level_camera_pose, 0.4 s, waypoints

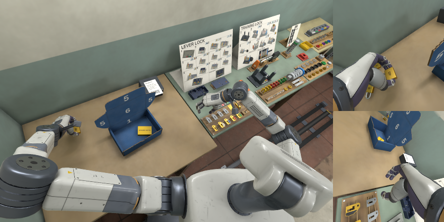R 313 824 529, -1 100 2, -99 -1 11, 46, tips 15 16 124, 24 77 125, 6 78 125, -10 40 67, -21 39 59. L -338 836 387, 21 97 9, 39 0 -92, 34, tips 15 -22 124, 24 -70 125, 7 -71 125, -10 -43 56, -22 -42 51. Base. Camera 934, 10 84 53, 99 -12 0
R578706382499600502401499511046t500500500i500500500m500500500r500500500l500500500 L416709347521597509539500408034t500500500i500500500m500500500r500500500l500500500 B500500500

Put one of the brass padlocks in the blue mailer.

R578706382499600502401499511047m500500501r500501500l500499501 L430706326522597505522500403019t503468489i497516496m499516495r500501500l501502501
